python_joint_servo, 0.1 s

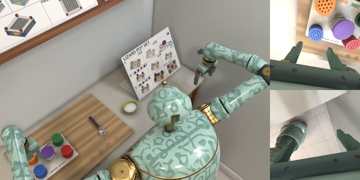R joints 40 130 -26 124 152 -94 39, 305 -457 185, -1 1 -100, 0 -100 -1, 110. L joints 112 82 -85 93 162 -154 89, 401 515 151, -16 -3 -99, 19 -98 0, 64. Torso joints 259. Base. Camera -231 405 1199, 52 -37 -77, -58 -81 0
right.servo_j([0.694, 2.264, -0.460, 2.157, 2.654, -1.643, 0.686])
right.gripper.move(0.110)
left.servo_j([1.963, 1.435, -1.477, 1.625, 2.828, -2.695, 1.558])
left.gripper.move(0.064)
torso.move(0.259)
base.move(0.000, 0.000, 0.000)

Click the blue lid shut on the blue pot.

right.servo_j([0.692, 2.263, -0.459, 2.157, 2.652, -1.642, 0.687])
left.servo_j([2.358, 1.415, -1.882, 1.606, 2.855, -2.662, 1.523])
